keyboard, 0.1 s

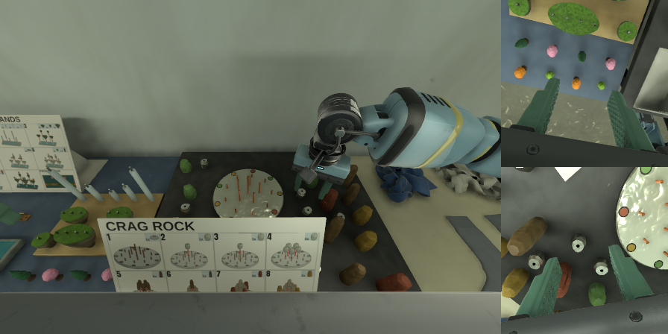R 155 378 283, 0 100 0, -91 0 41, 52. L -474 301 163, 0 100 0, 100 0 0, 52. Base. Head 0 46. Camera 567, 0 72 70, 100 0 0

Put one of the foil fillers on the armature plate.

R> d7 f18 w6 e4 L> d13 f6 w12
